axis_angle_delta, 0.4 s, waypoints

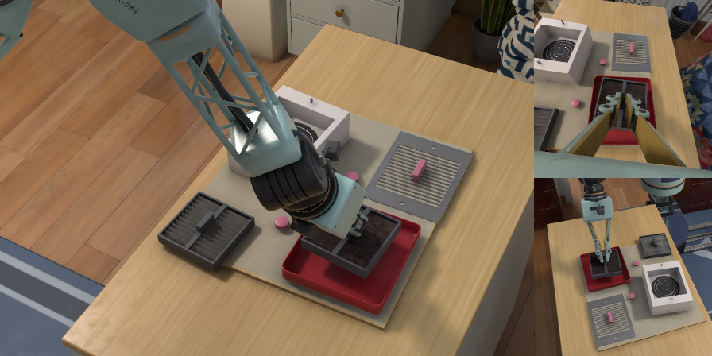R 712 -519 908, 54 -3 -84, -7 -100 0, 11. Camera -131 -905 2001, 58 38 -73, 50 -86 -5

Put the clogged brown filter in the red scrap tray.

position: -0.1 0.0 -0.3; gripper: 0.0
